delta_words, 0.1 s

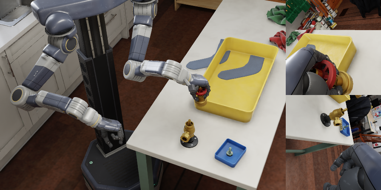R -201 1229 1065, 12 94 -32, 93 0 36, 15, tips 15 26 124, 15 68 126, 7 43 74, -10 40 66, -21 39 60. L 171 1173 1258, 8 100 3, -89 9 -45, 21, tips 15 -30 123, 22 -65 125, 4 -65 123, -13 -64 122, -28 -66 110. Base. Camera 1405, -5 67 74, 100 7 0

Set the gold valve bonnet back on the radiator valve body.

R right 0 close 1t500500500i500500500m500500500r500500500l500500500 L left 35 down 2 near 36 tipnear 2 ccw 7 tipleft 3 close 15t503479493i498512496m500505498r500499500l500500500 B500500500
